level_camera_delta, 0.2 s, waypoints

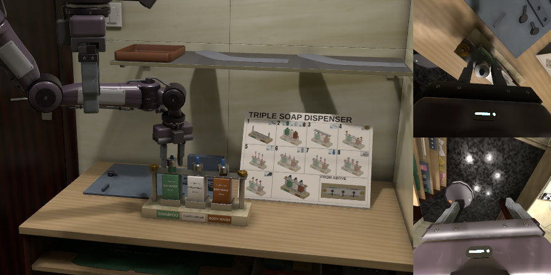R -171 183 860, 0 100 0, 16 0 -99, 110. L -101 557 1664, -5 99 9, 89 0 45, 42. Base. Camera 721, 0 28 96, 100 -1 0

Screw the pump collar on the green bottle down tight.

R500500500500500500500 L500494500490496494500 B499500500
